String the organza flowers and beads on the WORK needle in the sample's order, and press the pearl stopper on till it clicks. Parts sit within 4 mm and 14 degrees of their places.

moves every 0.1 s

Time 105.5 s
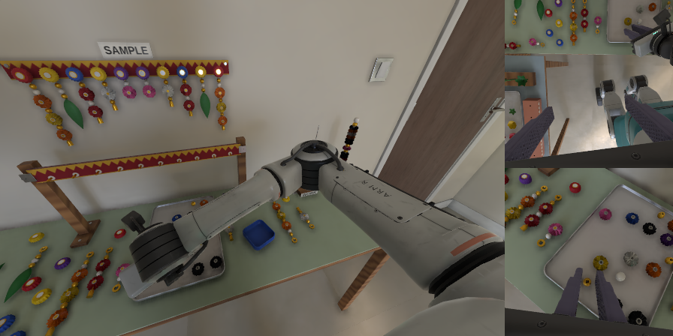C534 R443615307464586535570500572024e530545322 L419534241500600500590500544128e394489173 E474533

R500517500
R500518500
R500515500500500500497
R500510500
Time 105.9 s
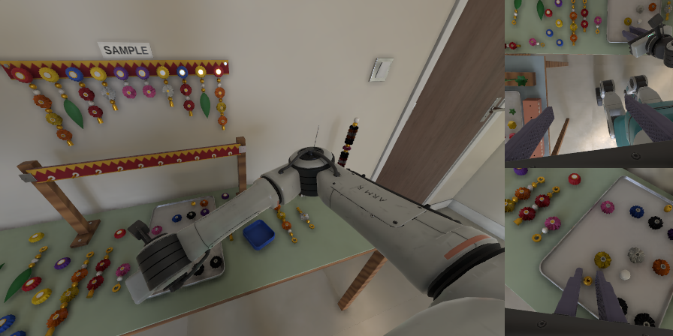C534 R443622307464586535570500572024e530549322 L419534241500600500590500544128e394489173 E474533

hold
hold
R500500500500500500497
hold
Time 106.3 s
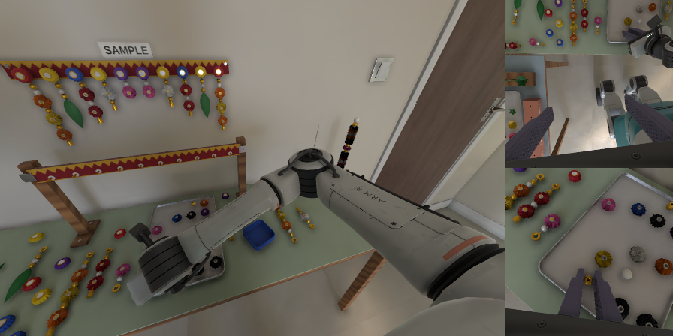C534 R443623306464587535570500572018e530550321 L419534241500600500590500544128e394489173 E474533

R500500500500500500497
hold
R500500500500500500497
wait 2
R500491500
R501481501
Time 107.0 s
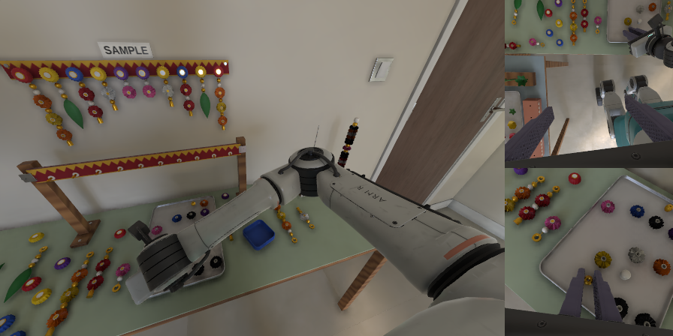C534 R443620307464586535570500572016e530549322 L419534241500600500590500544128e394489173 E474533

R506470505500501500500
R513461510500502500500
R523461517500504500500
R531467523500506500500
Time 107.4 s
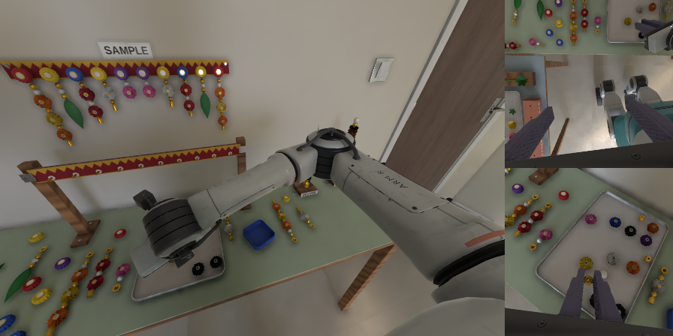C534 R451605312466586537573500568016e537540324 L419534241500600500590500544128e394489173 E474533

R536472526500507500500
R538475528500507499500
R538476529500507499500
R539477529500507499500
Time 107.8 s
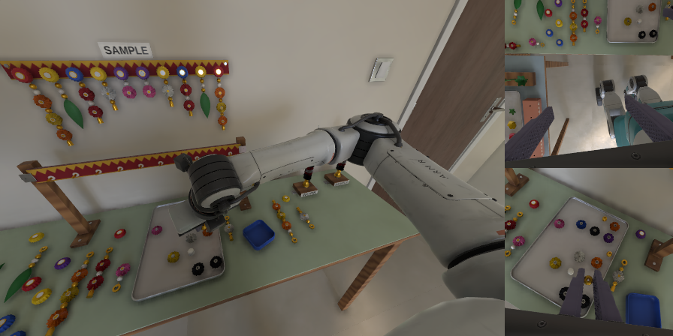C534 R467593325470586540580500560016e555533326 L419534241500600500590500544128e394489173 E474533

R539478529500508500500
R539477528500508500500
R538477528500507499500
R538477529500507499500
